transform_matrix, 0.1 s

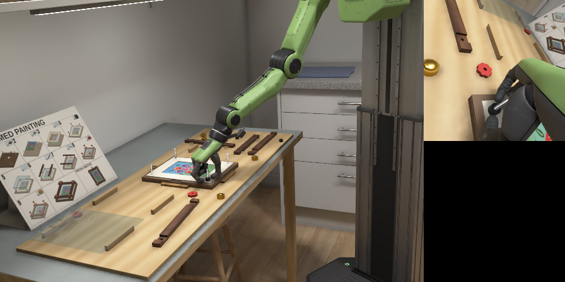R 589 -216 29, 0 0 -100, 99 -14 0, 13, tips 18 26 107, 18 66 108, 6 44 66, -10 42 59. Base. Camera 1443 1051 648, -55 -78 -30, -80 59 -7
matrix: 0.138 0.990 0.000 0.589 0.990 -0.138 0.002 -0.216 0.002 0.000 -1.000 0.029; gripper: 0.013; thumb: 0.018 0.026 0.107; index: 0.018 0.066 0.108; middle: 0.006 0.044 0.066; ring: -0.010 0.042 0.059
base: 0.000 0.000 0.000

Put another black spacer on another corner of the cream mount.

matrix: 0.140 0.990 0.000 0.589 0.990 -0.140 -0.002 -0.216 -0.002 0.001 -1.000 0.029; gripper: 0.016; thumb: 0.017 0.025 0.107; index: 0.018 0.069 0.108; middle: 0.006 0.044 0.072; ring: -0.010 0.040 0.064
